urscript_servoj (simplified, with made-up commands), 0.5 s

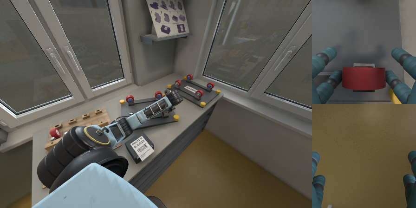R joints 53 92 -121 132 32 -45 56, 174 -338 573, 0 0 -100, 99 16 0, 112, tips 19 -66 131, 19 66 131, -19 66 131, -19 -66 131. L joints 28 34 -21 97 7 -102 161, 548 391 758, 30 48 -82, 85 -53 0, 71, tips 18 44 132, 19 -43 131, -19 -37 132, -19 36 132. Torso joints 557. Base. Head 44 41. Camera 113 59 1266, 54 53 -65, 70 -72 0
right: servoj([0.9236, 1.6085, -2.1062, 2.2983, 0.5558, -0.7837, 0.9761])
right: rq_move(0)
right: set_thumb([0.019, -0.066, 0.131])
right: set_index([0.019, 0.066, 0.131])
right: set_middle([-0.019, 0.066, 0.131])
right: set_ring([-0.019, -0.066, 0.131])
left: servoj([0.4951, 0.5984, -0.3744, 1.6914, 0.1304, -1.7718, 2.8074])
left: rq_move(93)
left: set_thumb([0.018, 0.044, 0.132])
left: set_index([0.019, -0.043, 0.131])
left: set_middle([-0.019, -0.037, 0.132])
left: set_ring([-0.019, 0.036, 0.132])
set_torso([0.557])
set_base([0.000, 0.000, 0.0000])
set_head([0.7692, 0.7124])

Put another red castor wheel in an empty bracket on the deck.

left: servoj([0.4978, 0.5934, -0.3641, 1.6979, 0.1269, -1.7840, 2.7961])
left: rq_move(82)
left: set_thumb([0.018, 0.045, 0.132])
left: set_index([0.019, -0.046, 0.131])
left: set_middle([-0.019, -0.040, 0.132])
left: set_ring([-0.019, 0.040, 0.132])
set_base([0.000, 0.000, 0.0001])
set_head([0.7662, 0.7140])
